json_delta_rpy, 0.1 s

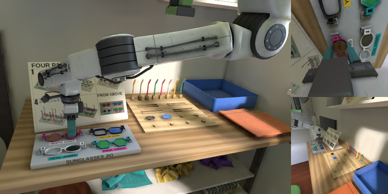R 590 512 51, 0 1 -100, -99 -13 0, 46. Base. Camera -172 419 508, 90 -23 -37, -21 -97 9

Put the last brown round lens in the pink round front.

{"arm": {"position": {"x": -1.0, "y": 0.6, "z": -2.5}, "rotation": {"roll": 0.0, "pitch": 0.0, "yaw": 0.5}, "grip": 0.44}}
